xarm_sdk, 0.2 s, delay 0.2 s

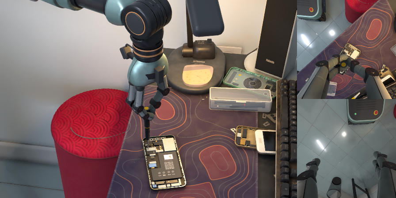R 432 -237 65, 0 0 -100, 0 100 0, 126, tips 0 -75 146, 12 74 147, -12 74 147. L 473 580 119, 0 0 -100, -3 100 0, 0, tips 0 6 145, 12 -5 146, -12 -4 145. Camera 1127 124 826, -63 44 -65, 58 81 -1
right.set_servo_cartesian([432.5, -237.0, 64.5, -179.9, -0.1, 180.0])
right.set_gripper_position(850)
right.move_thumb(0.0, -74.9, 145.6)
right.move_index(11.5, 73.6, 146.7)
right.move_middle(-11.5, 73.6, 146.7)
left.set_servo_cartesian([472.8, 580.5, 119.2, -180.0, 0.1, -178.1])
left.set_gripper_position(0)
left.move_thumb(0.0, 6.0, 144.8)
left.move_index(11.5, -5.4, 146.2)
left.move_middle(-11.5, -4.3, 145.4)

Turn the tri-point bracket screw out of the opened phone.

right.set_servo_cartesian([432.6, -236.8, 64.6, -179.9, -0.1, 180.0])
left.set_servo_cartesian([469.9, 577.6, 117.7, -179.9, 0.0, -153.4])
left.move_thumb(0.0, -0.6, 142.0)
left.move_index(11.5, -0.4, 144.4)
left.move_middle(-11.5, -1.3, 144.4)
